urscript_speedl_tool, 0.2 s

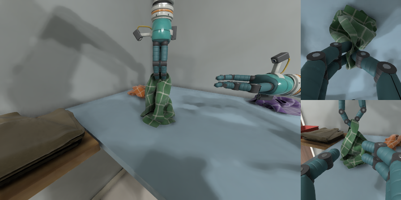R 225 67 301, -98 1 18, 18 1 98, 35, tips 0 -27 145, 12 25 147, -12 25 147. L 34 48 344, 1 100 0, 18 -1 98, 0, tips 0 6 146, 12 -5 147, -12 -5 148. Base. Head 10 22. Camera 173, 0 38 93, 100 0 0

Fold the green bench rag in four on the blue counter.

speedl(in_tool([0.000, 0.000, 0.000, 0.00, 0.00, 0.00]), a=5) # right
rq_move(183) # right
set_thumb([0.000, 0.000, 0.000]) # right
set_index([0.000, 0.000, 0.000]) # right
set_middle([0.000, 0.000, 0.000]) # right
speedl(in_tool([-0.001, 0.005, -0.164, 0.00, 0.00, 0.00]), a=5) # left
rq_move(255) # left
set_thumb([0.000, 0.000, 0.000]) # left
set_index([0.000, 0.000, 0.000]) # left
set_middle([0.000, 0.000, 0.000]) # left
set_base([0.000, 0.000, 0.00])
set_head([0.00, 0.00])
